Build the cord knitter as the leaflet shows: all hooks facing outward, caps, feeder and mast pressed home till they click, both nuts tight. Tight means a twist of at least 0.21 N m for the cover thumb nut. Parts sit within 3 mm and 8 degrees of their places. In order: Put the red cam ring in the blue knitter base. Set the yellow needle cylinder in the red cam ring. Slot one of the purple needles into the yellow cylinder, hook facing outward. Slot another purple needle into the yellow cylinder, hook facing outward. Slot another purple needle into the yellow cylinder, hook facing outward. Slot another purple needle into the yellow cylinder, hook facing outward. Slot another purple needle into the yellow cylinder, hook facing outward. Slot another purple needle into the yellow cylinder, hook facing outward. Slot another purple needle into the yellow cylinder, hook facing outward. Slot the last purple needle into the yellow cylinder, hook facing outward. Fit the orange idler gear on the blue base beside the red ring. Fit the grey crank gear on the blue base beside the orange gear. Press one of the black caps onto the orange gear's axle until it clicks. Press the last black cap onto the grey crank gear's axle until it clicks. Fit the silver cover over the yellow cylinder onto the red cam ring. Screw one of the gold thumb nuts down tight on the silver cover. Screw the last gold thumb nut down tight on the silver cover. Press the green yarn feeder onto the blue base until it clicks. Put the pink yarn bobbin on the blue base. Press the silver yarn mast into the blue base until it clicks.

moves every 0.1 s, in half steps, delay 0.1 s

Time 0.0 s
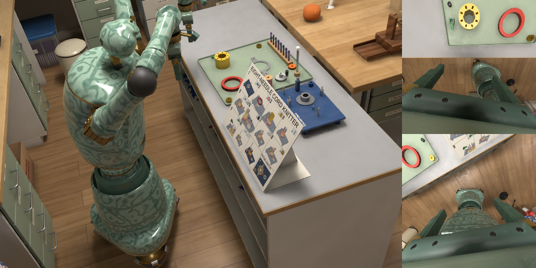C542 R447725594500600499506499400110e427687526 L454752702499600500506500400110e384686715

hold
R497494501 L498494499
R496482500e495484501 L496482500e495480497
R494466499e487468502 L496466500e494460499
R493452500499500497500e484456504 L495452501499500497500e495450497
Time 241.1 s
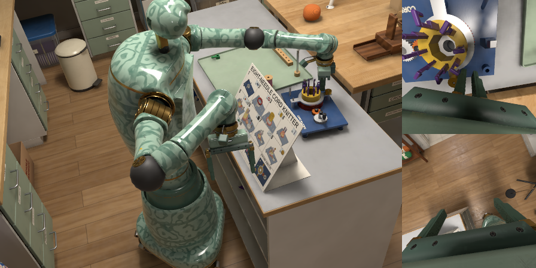C542 R491737466505591458401500488110e437698440 L591787621500600501516499599013e524731646

L500500500500536500500
L498500499500526500500
hold
hold
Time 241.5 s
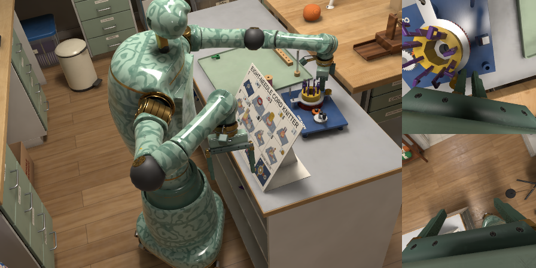C542 R491737466505591458401500488110e437698440 L591787621500600501533499594013e523732646

L500498500
hold
L500498500500504500500
L500498500500520500500
L500498500500532500500
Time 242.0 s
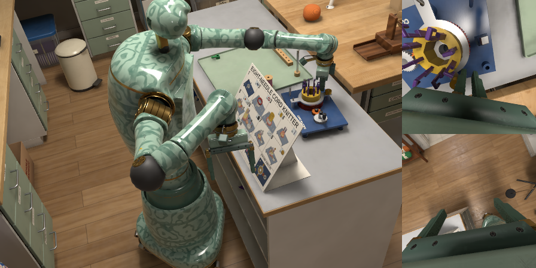C542 R491737466505591458401500488110e437698440 L591787621500600501536499593013e524732645

L497500501500524500500
hold
hold
L500498500
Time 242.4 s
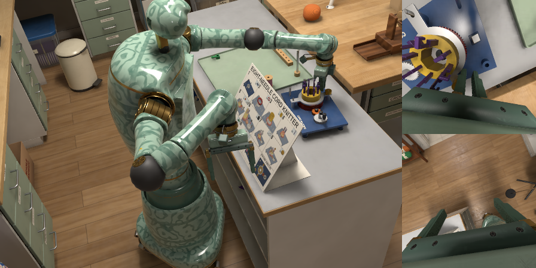C542 R491737466505591458401500488110e437698440 L591787621500600501549499587013e523732646

L500498500500504500500
L500498500500520500500
L500498500500534500500
L498500499500524500500
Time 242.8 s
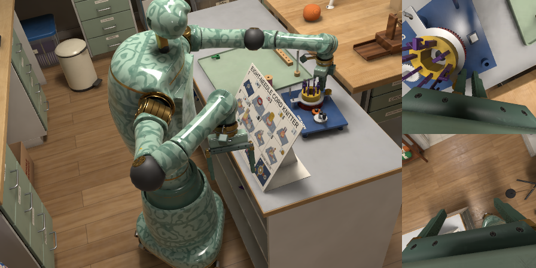C542 R491737466505591458401500488110e437698440 L591787621500600501558499582013e524732645

hold
hold
L499498502
L499498502500504500500
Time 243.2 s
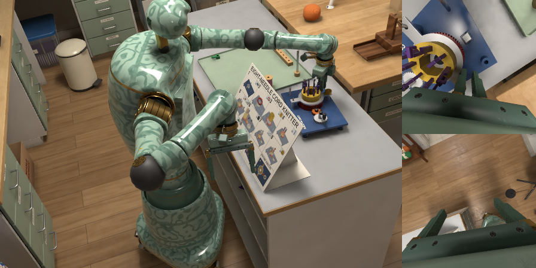C542 R491737466505591458401500488110e437698440 L591787621500600501563499578013e523732645

L500498500500520500500
L500498500500534500500
L500500500500524500500
hold
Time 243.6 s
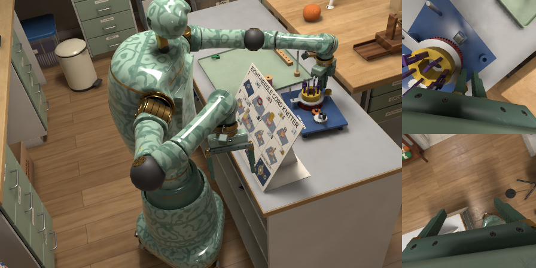C542 R491737466505591458401500488110e437698440 L591787621500600501576500565013e523732645

hold
L497498501
hold
hold
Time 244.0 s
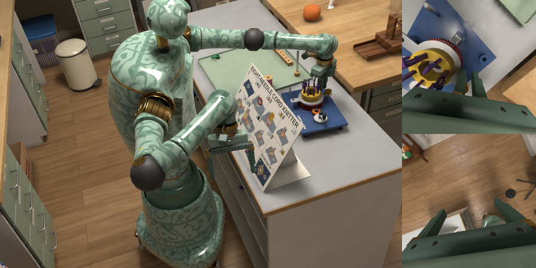C542 R491737466505591458401500488110e437698440 L591787621500600501576500565013e523732645

L500498500500500500522
hold
hold
hold
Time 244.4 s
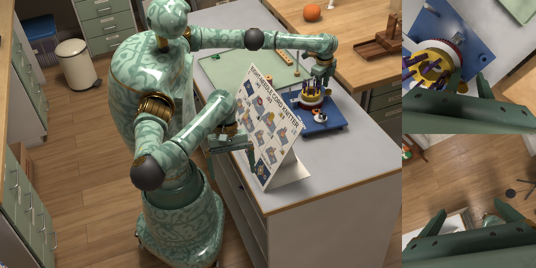C542 R491737466505591458401500488110e437698440 L591787621500600501576500565035e523732645

L500500500498492499500
L500500500500454500500
L498500499500412500500e501492505
L498500499501392498500
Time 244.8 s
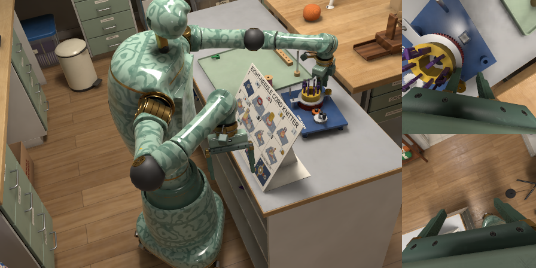C542 R491737466505591458401500488110e437698440 L591787621500600501548500588035e524731646

L499500502500390500500
L499500502500388500500
L500500500500390500500
L505500499501390498500
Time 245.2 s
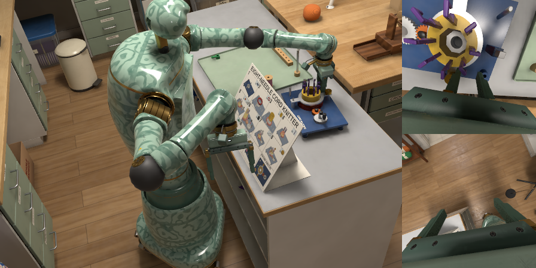C542 R490736467505590458401500488110e437698440 L590787622500600501466499594034e523731647

L506500494500390500500
L502500497500388500500
L503500495501388498500e503488499
L505500499501388498500
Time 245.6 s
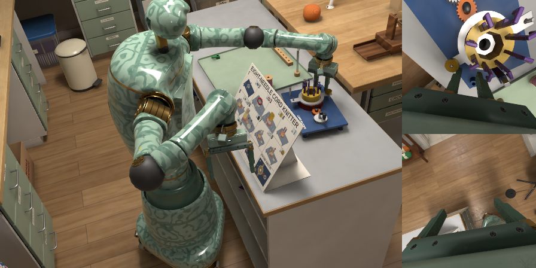C542 R490736467505591458401500488110e437698440 L590787621499600502407499537035e524730646

L504500500498388499500
L501500498498388499500
L498500499500390500500
L500500500502392501500
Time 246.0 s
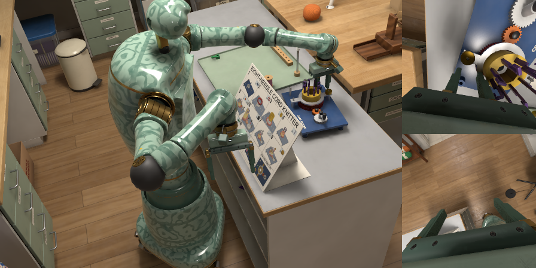C542 R491736466505591458401500488110e437698440 L591787621499600501411500454036e524729646

L500500500500390500500
L500500500500390500500
L500500500500388500500e500488500
L500500500501388498500
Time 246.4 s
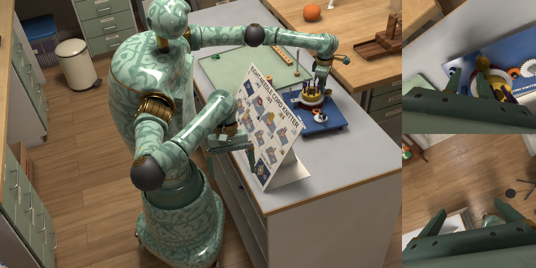C542 R491736466505591458401500488110e437698440 L591787621499600500476500403035e524727646

L502500501500390500500
L500500500500390500500
L506500506501386498500
L508500509501388498500
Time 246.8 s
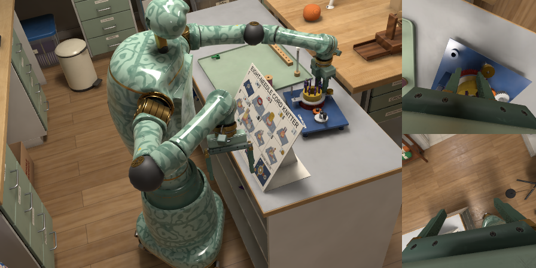C542 R490737466505591458401500488110e436698440 L590787619499600500556501417036e524726647

L507500511501388498500
L505500507500386500500
L499500502500396500500e502488501
L499500497500436500500
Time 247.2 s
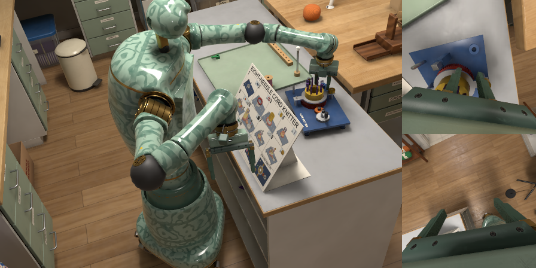C542 R491737467505591458401500488110e437698440 L591787622499600501599501487036e524724647

hold
L500500493498498499500
hold
hold
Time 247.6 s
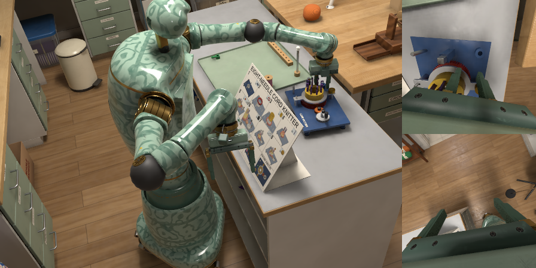C542 R491736467505590458401500488110e437698440 L591787622499600501600501496036e524724648

hold
hold
L501500491498500499477
hold
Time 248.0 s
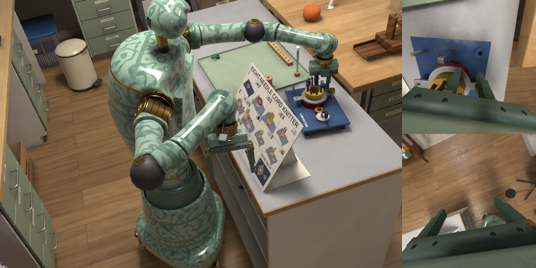C542 R491736467505590458401500488110e437698440 L591787622500600501600500496029e524724648

hold
hold
L498500499500502500500
L498500499500516500500
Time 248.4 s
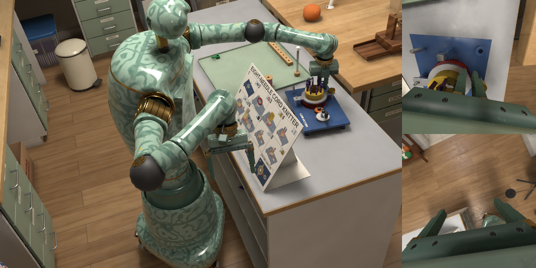C542 R491737466505591458401500488110e436698440 L591787621500600500600500496012e525724647

L498500499500534500500
L500500500500528500500
L499500502500512500500
hold
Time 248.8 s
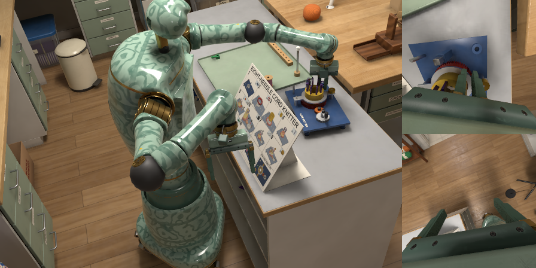C542 R491737466505591458401500488110e436698440 L591787621500600500598501478013e524724647

hold
L499500502500518500500
L499500502500534500500
L500500500500526500500
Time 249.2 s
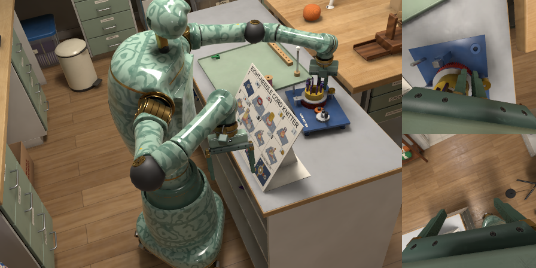C542 R491737466505591458401500488110e437698440 L591787621499600500594501466013e524725647

hold
hold
L500500500500520500500
L500500500500536500500
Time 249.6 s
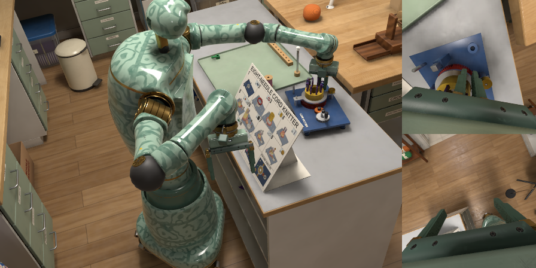C542 R491737466505591458401500488110e437698440 L591787621499600501590501456013e524725647

L500500500500524500500
L497500501500508500500
hold
hold
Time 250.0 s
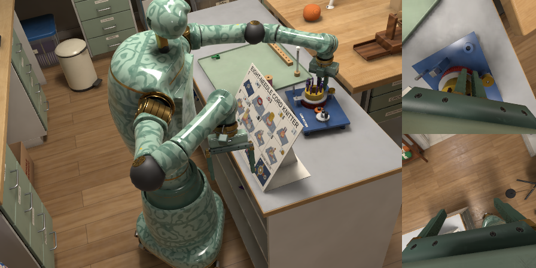C542 R491737466505591458401500488110e437698440 L591787621499600500584501446013e524725647

L500500500500518500500
L500500500500536500500
L500500500500526500500
hold
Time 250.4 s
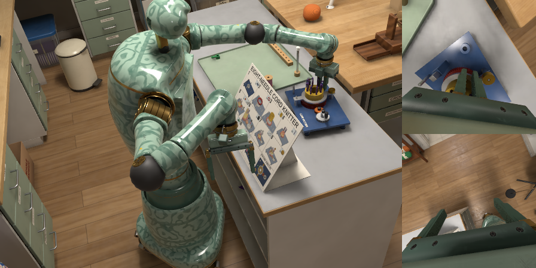C542 R491737466505591458401500488110e437698440 L592787621499600501574501433013e524726647

hold
L498500499500520500500
L498500499500536500500
L500500500500524500500
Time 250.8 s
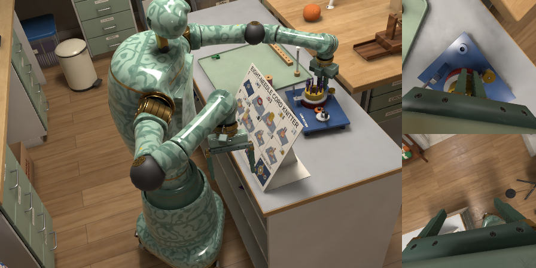C542 R491737466505591458401500488110e437698440 L591787621499600501564501423013e524726647

L499500502500508500500
hold
hold
L498500499500518500500
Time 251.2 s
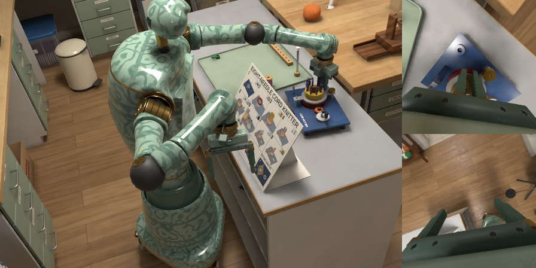C542 R491737466505591458401500488110e436698440 L591787621499600501561501421013e524726647

L498500499500536500500
L500500500500526500500
L499500502500508500500
hold
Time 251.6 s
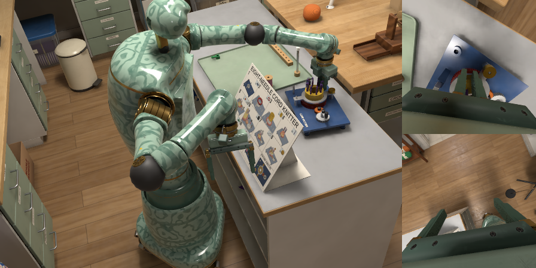C542 R491737466505591458401500488110e437698440 L591787621500600501546501411013e524727647

hold
L500500500500520500500
L500500500500536500500
L500500500500524500500
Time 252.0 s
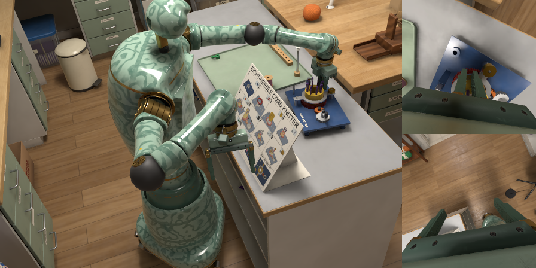C542 R491737466505591458401500488110e437698440 L592787621499600500533501406013e524727646

L499500502500508500500
hold
hold
L498500499500518500500
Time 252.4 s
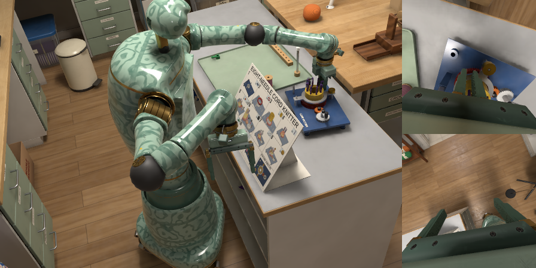C542 R491737466505591458401500488110e437698440 L592787621499600500530501405013e524727646

L498500499500534500500
L498500499500526500500
hold
hold
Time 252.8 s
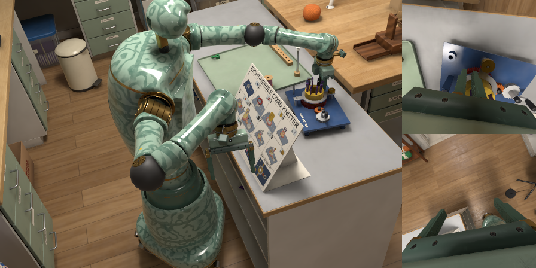C542 R491737466505591458401500488110e437698440 L591787621499600501513501401013e524727646

L500500500500520500500
L500500500500536500500
L498500499500526500500
L497500501
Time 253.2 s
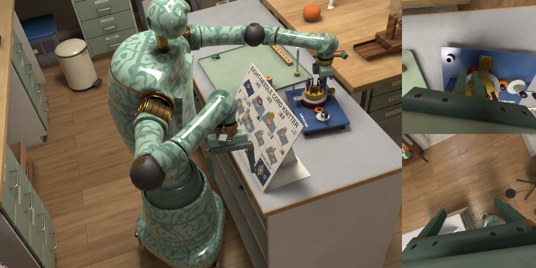C542 R491737466505591458401500488110e437698440 L592787621499600500496500400013e524728646

hold
hold
hold
L499500502500520500500e502494501
L499500502500536500500
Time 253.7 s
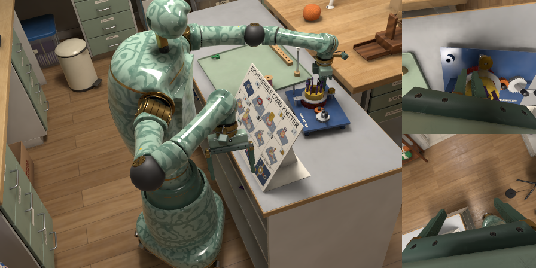C542 R491737466505591458401500488110e437698440 L591787621499600500494500400013e524727647

L500500500502524501500
L498500499502508501500
L498500499500502500500
hold
